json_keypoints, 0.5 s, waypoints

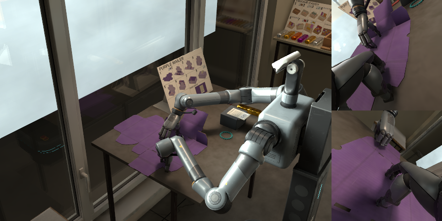R 614 80 18, 2 0 -100, 8 100 1, 73, tips 17 2 124, 28 92 125, 6 90 124, -17 92 121. L 500 268 4, 1 1 -100, -59 81 0, 14, tips 14 -12 109, 25 -42 64, 6 -44 75, -13 -40 67. Camera -402 1477 1263, 51 -68 -53, -80 -60 0
{"right": {"points": [611.8, 79.4, 138.3, 609.9, 33.6, 18.1, 617.7, 126.1, 18.6], "thumb": [16.7, 1.5, 123.9], "index": [27.7, 91.7, 124.9], "middle": [5.6, 90.0, 124.3], "ring": [-16.6, 91.7, 121.2]}, "left": {"points": [497.9, 267.2, 124.0, 489.4, 282.1, 4.0, 509.6, 254.3, 4.0], "thumb": [14.0, -12.2, 109.1], "index": [24.7, -42.2, 64.1], "middle": [5.6, -43.8, 75.1], "ring": [-13.1, -40.3, 66.6]}}

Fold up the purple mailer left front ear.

{"right": {"points": [614.0, 78.3, 117.8, 610.2, 31.3, -1.9, 618.0, 124.0, -2.4], "thumb": [16.5, 4.7, 123.9], "index": [27.7, 91.5, 125.0], "middle": [5.6, 97.1, 125.4], "ring": [-16.9, 91.8, 121.2]}, "left": {"points": [500.1, 250.4, 155.9, 492.2, 263.0, 35.8, 510.5, 238.1, 36.0], "thumb": [17.4, -15.0, 107.6], "index": [24.5, -42.2, 64.0], "middle": [5.6, -44.3, 74.9], "ring": [-13.1, -40.3, 67.3]}}
